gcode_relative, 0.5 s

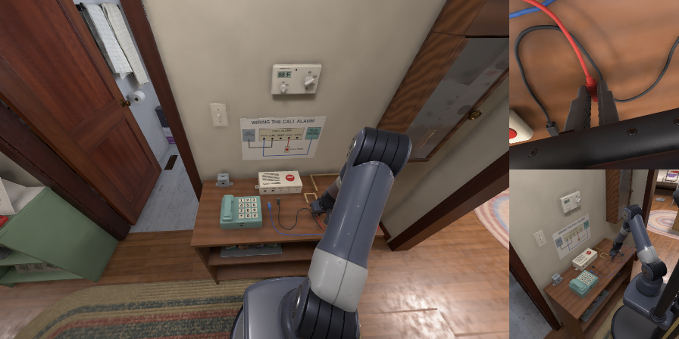R 467 -189 33, 21 1 -98, -5 100 0, 11. Base. Head -3 44. Camera 23 148 788, 72 -4 -69, -5 -100 0

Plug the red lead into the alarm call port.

G91 G1 X75.1 Y83.2 Z11.0 A-0.3 B-0.3 C-2.3 S0.2
